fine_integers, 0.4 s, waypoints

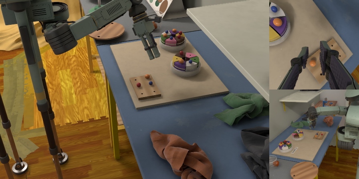R 612 -278 142, 26 -48 -84, -61 -76 25, 24. Base. Camera 229 -1541 911, 18 79 -59, 97 -24 -3
61184,-27848,14220,25573,-8010,5727,2412,0,0,0

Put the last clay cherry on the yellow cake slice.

52960,-32283,7820,25578,-8037,5631,2411,-8,-18,0
